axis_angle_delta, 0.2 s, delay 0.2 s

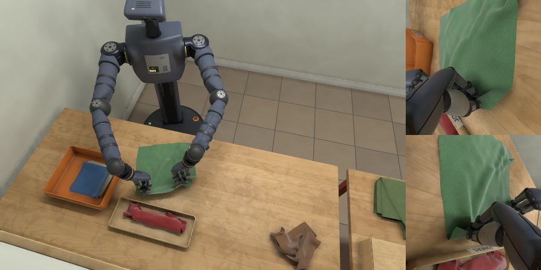R 725 -124 40, 52 0 -85, -57 74 -35, 0, tips 15 43 126, 20 54 127, 4 52 127, -13 47 122, -28 49 109. L 699 78 40, 52 0 -85, 56 75 35, 0, tips 15 -35 126, 23 -50 125, 3 -49 127, -12 -45 120, -28 -49 109. Base. Camera 1190 128 1219, -53 5 -85, 11 99 -1

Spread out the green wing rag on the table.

right position: 0.0 0.1 0.1; rotation: -0.85 -0.49 0.21 0.2; thumb: 0.2 2.1 -0.8; index: 0.0 -1.4 -0.4; middle: 0.0 -0.7 -0.3; ring: 0.0 0.1 0.0; little: 0.0 0.1 0.0
left position: 0.0 0.0 0.2; rotation: 0.34 -0.92 0.19 0.2; thumb: 0.2 -1.9 -0.6; index: -0.3 1.1 -0.4; middle: 0.1 0.7 -0.3; ring: 0.0 0.0 0.0; little: 0.0 0.0 0.0
base: 0.0 0.0 0.0
